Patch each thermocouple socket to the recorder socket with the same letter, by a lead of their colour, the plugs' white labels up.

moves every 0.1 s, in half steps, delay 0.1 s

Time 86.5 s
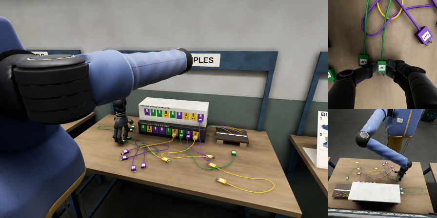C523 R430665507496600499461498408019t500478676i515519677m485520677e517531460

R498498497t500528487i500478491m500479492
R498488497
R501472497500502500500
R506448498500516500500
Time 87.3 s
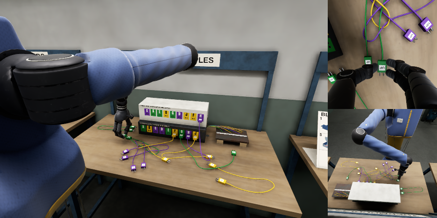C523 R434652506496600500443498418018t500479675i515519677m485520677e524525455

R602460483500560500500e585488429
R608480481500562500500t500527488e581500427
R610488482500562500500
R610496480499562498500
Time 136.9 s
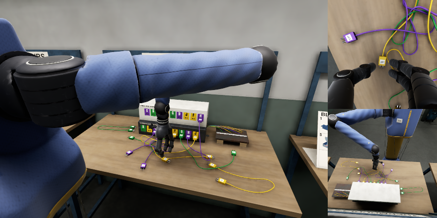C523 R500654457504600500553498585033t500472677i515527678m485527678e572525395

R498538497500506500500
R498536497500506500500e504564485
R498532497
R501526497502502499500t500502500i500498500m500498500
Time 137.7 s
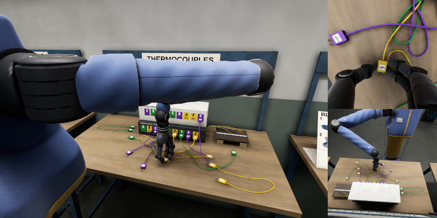C523 R500665457504600500557498582025t500476676i515523678m485523678e572536395

Rt500502499i500497499m500499500
Rt500515495i500488496m500490497
Rt500526489i500479492m500482493
Rt500532485i500475490m500477490
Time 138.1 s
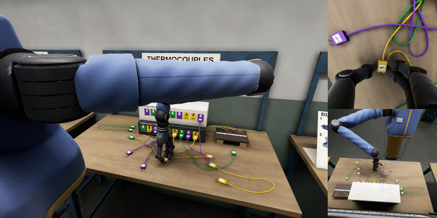C523 R500665457504600500557498582021t500477676i515521678m485520678e572537395

Rt500530486m500479491
Rt500529486i500477490
R499500498t500528487i500477491m500480492
R499490498t500527487i500478491
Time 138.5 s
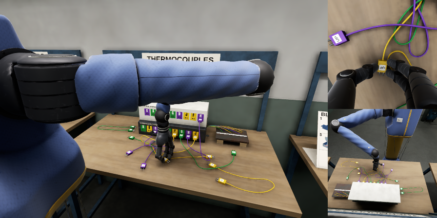C523 R500665457504600500557498582018t500479675i515521678m485519677e572537395

R500476500500496500500
R501450502500476500500t500527488m500481492
R505422504502454499500
R517402515501434497500e513446476
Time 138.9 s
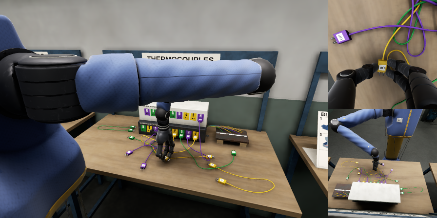C523 R500661457504600500551498586018t500479675i515521678m485519677e573534394

R531394527499424498500t500526488e511438473
R546400541499420498500e512446468
R556416546499422498500e510456469
R561432550499422498500
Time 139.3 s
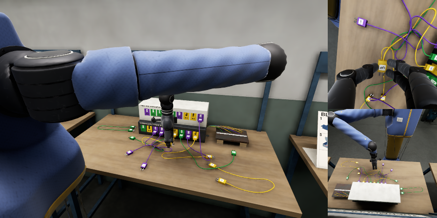C523 R508638464503600503494497600018t500479675i515521678m485519677e575520386

R563440556499424498500
R564450558501426497500
R567454561502426499500i500479492e498476497
R569460561502426499500
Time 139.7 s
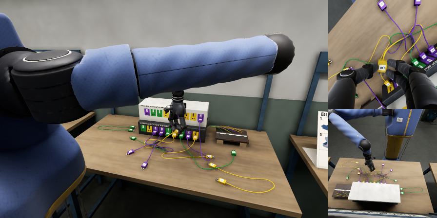C523 R521628475502600504449497586018t500479675i515521678m485519677e576516384

R569468569502426499500
R570480580501428497500e481462540
R563498583501436497500e469440560
R550514580501450497500e468454563
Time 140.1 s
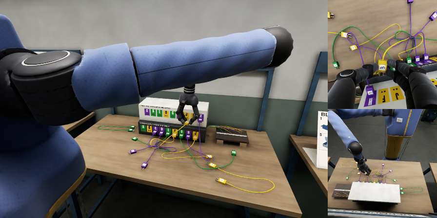C523 R536622489498600504412497548019t500479675i515521678m485519677e574510388

R531524559503468498500e478492549
R516524537
R505516518
R501506504502500499500
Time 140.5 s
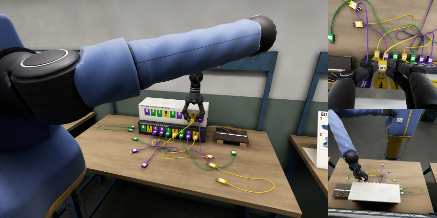C523 R544626503498600504403497524018t500479675i515521678m485519677e569505398

hold
hold
hold
hold
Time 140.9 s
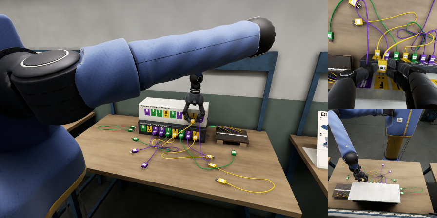C523 R544628504498600505403497524018t500479675i515521678m485519677e568505399

hold
R496496498
hold
hold
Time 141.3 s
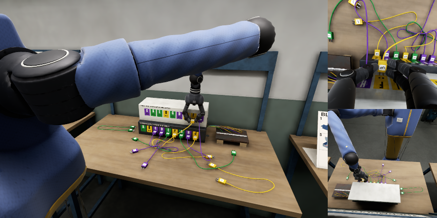C523 R544628504498600505403497524018t500479675i515521678m485519677e568506399

hold
R497498502499500498500
R497500507497500499500
R497500509497500499500
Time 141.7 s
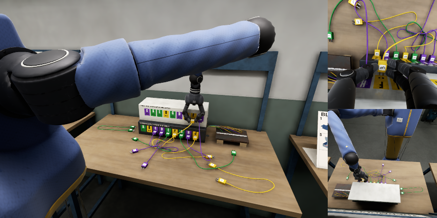C523 R544628504498600504403497524018t500479675i515521678m485519677e568506401

R497498507
R499496506
R501494504
R502494506502498499500
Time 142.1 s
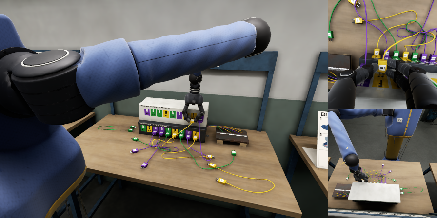C523 R544628506498600503403498524018t500479675i515521678m485519677e567506402

R500496507
R501498509502498499500
R501498512t500519492i500484494m500486495
R497496507t500507498i500494499m500495499
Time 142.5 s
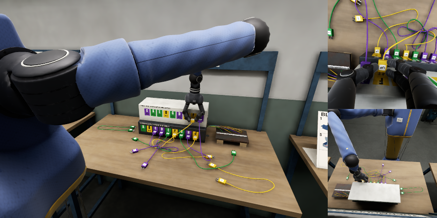C523 R545628507499600504403498523018t500479675i515521678m485519677e566506403

R496498501502498499500t500499500i500501500m500501500
R495500496508496497500t500498500i500502500m500502500
R493502493514492493500
R492506488524486488500
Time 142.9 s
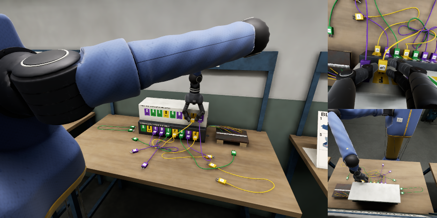C523 R545628508500600506402498522022t500478676i515523678m485521678e567506403

R491508487530482487500e530514435
R493510486531482486500
R493510486528484488500t500497501m500497500
R495508489517490493500t500504499i500495498m500497499
